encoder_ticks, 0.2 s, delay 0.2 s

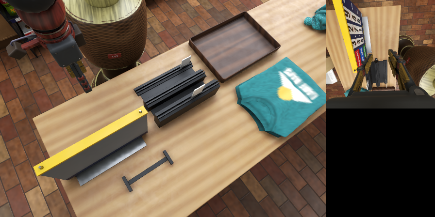R joints 10 -3 23 105 0 54 -120, 498 -79 1118, 1 0 -100, -94 -35 -1, 52. Torso joints 254. Camera 830 49 1627, -37 13 -92, 21 98 6
2159,2017,2315,3239,2050,2664,680,52,254

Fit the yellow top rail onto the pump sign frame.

done
